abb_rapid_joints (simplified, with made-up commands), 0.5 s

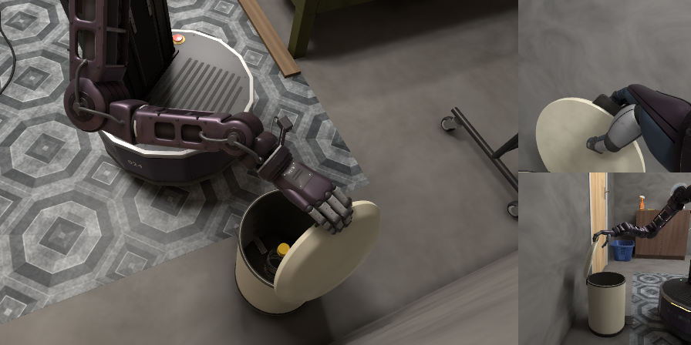R joints 2 41 1 104 3 -37 47, 546 -374 571, 60 -8 -79, 75 -29 60, 49, tips 13 9 105, 18 70 105, 3 70 106, -11 70 102, -23 71 92. Torso joints 335. Camera 481 -662 1137, -11 47 -87, 93 37 8
MoveAbsJ [1.6,41.0,0.7,104.2,2.6,-36.7,47.2], v10, fine, tool0;
g_MoveTo 48.5;
Set_thumb [12.7,9.0,104.9];
Set_index [17.6,70.0,105.3];
Set_middle [3.0,70.2,105.7];
Set_ring [-10.6,70.2,101.9];
Set_little [-22.7,71.3,92.2];
Set_torso [335.2];

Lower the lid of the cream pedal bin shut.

MoveAbsJ [-18.9,21.7,8.6,110.9,-18.9,-13.4,44.5], v300, fine, tool0;
g_MoveTo 47.7;
Set_thumb [12.9,8.8,104.9];
Set_index [17.6,68.8,105.3];
Set_middle [3.0,69.2,104.7];
Set_ring [-10.5,69.6,101.7];
Set_little [-22.6,71.3,92.2];
